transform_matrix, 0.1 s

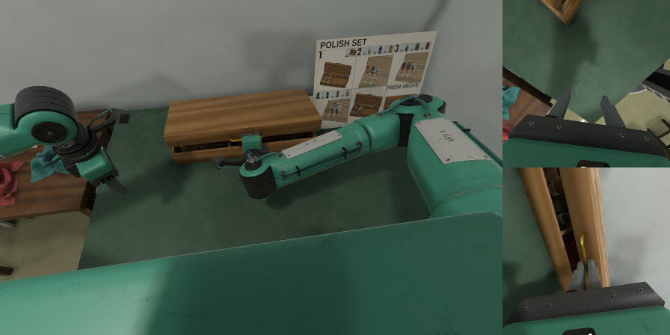R 538 -59 904, 90 -1 -43, 43 0 90, 8. L 412 275 961, -1 0 -100, -86 -51 1, 59. Base. Head -8 58. Camera 122 -9 1415, 52 -7 -85, -14 -99 0
right matrix: 0.007 0.435 0.901 0.538 1.000 0.004 -0.009 -0.059 -0.008 0.901 -0.435 0.904; gripper: 0.008
left matrix: 0.509 -0.861 -0.008 0.412 -0.861 -0.509 0.002 0.275 -0.006 0.005 -1.000 0.961; gripper: 0.059
base: 0.000 0.000 0.000
head: -0.139 1.011

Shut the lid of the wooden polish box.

right matrix: 0.006 0.431 0.902 0.540 1.000 0.006 -0.009 -0.058 -0.009 0.902 -0.431 0.903; gripper: 0.000
left matrix: 0.509 -0.860 -0.008 0.412 -0.861 -0.509 0.001 0.275 -0.005 0.006 -1.000 0.960
head: -0.141 1.011
